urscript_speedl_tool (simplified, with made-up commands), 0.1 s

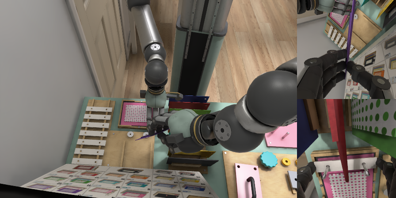R 18 751 465, 1 100 -1, -7 -1 -100, 104, tips 0 -63 145, 23 78 145, 0 59 147, -23 77 145. L 24 499 247, -49 79 36, 30 54 -78, 0, tips 0 7 144, 23 -6 146, 0 -7 146, -23 -7 146. Base. Camera 783, -1 82 58, 100 2 0

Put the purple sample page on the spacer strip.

right: speedl(in_tool([0.000, 0.000, 0.000, 0.00, 0.00, 0.00]), a=5)
right: rq_move(38)
right: set_thumb([0.000, -0.090, -0.014])
right: set_index([0.000, -0.009, 0.001])
right: set_middle([0.000, 0.113, -0.008])
right: set_ring([0.000, -0.015, 0.006])
left: speedl(in_tool([0.000, 0.000, 0.000, 0.00, 0.00, 0.00]), a=5)
left: rq_move(255)
left: set_thumb([0.000, 0.000, 0.000])
left: set_index([0.000, 0.009, -0.006])
left: set_middle([0.000, 0.000, 0.000])
left: set_ring([0.000, 0.000, 0.000])
set_base([0.000, 0.000, 0.00])
